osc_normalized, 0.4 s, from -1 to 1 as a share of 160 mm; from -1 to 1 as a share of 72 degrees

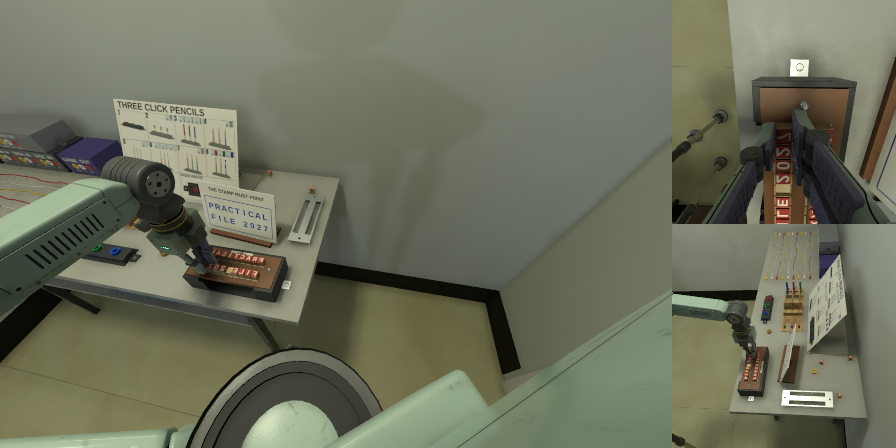R 635 131 860, 1 1 -100, 83 -56 0, 15. Base. Camera 228 -32 1345, 61 -27 -75, -41 -91 0

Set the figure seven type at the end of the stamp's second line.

[0.002, 0.003, -0.001, -0.001, 0.008, 0.000, 0.58, 0.000, 0.000, 0.000]
